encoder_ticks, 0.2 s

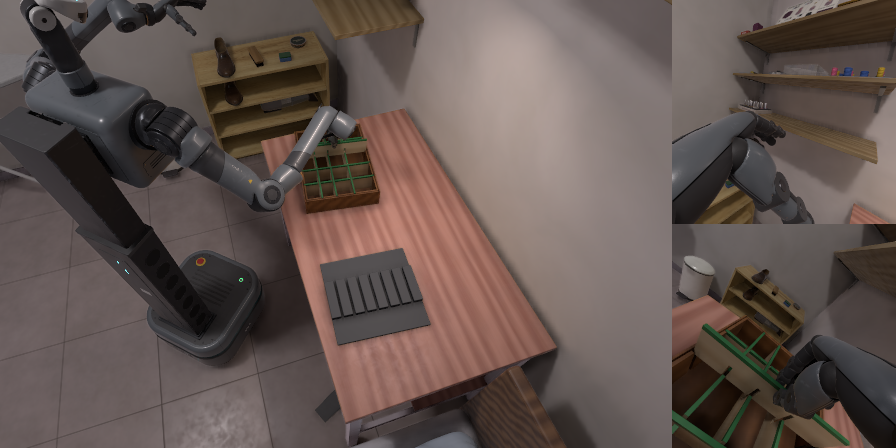R joints 4 43 7 92 69 -68 -43, 550 -430 128, 9 3 -100, 79 60 9, 0, tips 16 39 123, 24 54 125, 6 54 124, -14 43 56. L joints 33 62 -11 125 -130 49 -100, 555 65 498, 40 -74 -54, -90 -21 -38, 96, tips 17 13 122, 29 -106 123, 6 -107 125, -18 -107 121. Torso joints 739. Base. Camera -440 -927 1187, 51 26 -82, 43 -90 -2
2098,2537,2132,3100,2832,1276,1561,0,16,39,123,24,54,125,6,54,124,-14,43,56,2421,2755,1927,3474,572,2603,908,96,17,13,122,29,-106,123,6,-107,125,-18,-107,121,739,0,0,2048

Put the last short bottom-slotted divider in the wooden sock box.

2108,2535,2108,3084,2811,1279,1567,0,21,70,108,22,36,116,6,42,117,-13,43,56,2423,2754,1925,3471,572,2603,906,96,17,13,122,29,-106,124,6,-107,125,-18,-107,121,738,0,0,2048
